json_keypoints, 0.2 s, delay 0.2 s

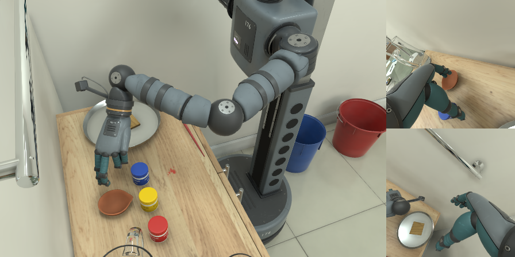R 473 -12 1259, 0 0 -100, 100 0 0, 96, tips 15 -12 123, 21 106 124, 4 106 125, -13 107 122, -28 104 102. L 562 197 883, 0 0 -100, -55 -83 0, 96, tips 15 9 124, 24 -103 125, 6 -103 125, -10 -40 66, -22 -39 59. Camera 566 765 1554, -25 -65 -71, -94 35 1
{"right": {"points": [473.1, -12.2, 1378.8, 414.8, -12.2, 1258.9, 530.8, -12.5, 1258.7], "thumb": [14.9, -12.0, 123.1], "index": [21.1, 105.6, 124.2], "middle": [3.9, 106.3, 125.3], "ring": [-12.6, 106.7, 121.6], "little": [-28.2, 104.4, 102.2]}, "left": {"points": [562.7, 196.6, 1002.5, 530.3, 148.4, 882.6, 594.5, 245.0, 882.5], "thumb": [15.5, 8.7, 124.1], "index": [24.0, -102.5, 125.0], "middle": [6.3, -102.6, 124.7], "ring": [-10.1, -40.1, 66.0], "little": [-21.7, -39.3, 59.5]}}

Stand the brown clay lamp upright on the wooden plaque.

{"right": {"points": [473.0, -11.9, 1378.8, 414.8, -11.8, 1258.9, 530.8, -12.1, 1258.7]}, "left": {"points": [582.5, 265.8, 986.1, 562.7, 211.3, 866.1, 601.2, 320.7, 866.1], "thumb": [15.5, 8.8, 124.2], "middle": [6.3, -103.2, 124.6], "ring": [-10.1, -40.1, 65.4], "little": [-21.5, -39.4, 59.4]}}
